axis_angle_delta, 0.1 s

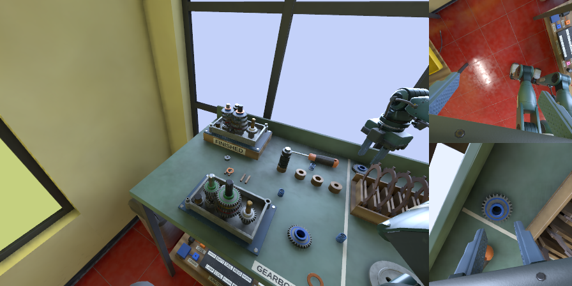R 366 -685 77, 1 1 -100, -99 13 0, 39. L 320 368 270, -1 0 -100, 0 -100 0, 110. Base. Head -20 38. Camera 111 -30 497, 74 -27 -61, -34 -94 0

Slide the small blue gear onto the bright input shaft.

right position: 0.2 -1.0 -1.7; rotation: -0.15 -0.42 0.89 1.1
left position: 0.0 0.0 0.0; rotation: 0.41 0.90 0.13 0.1
base: 0.0 0.0 0.0
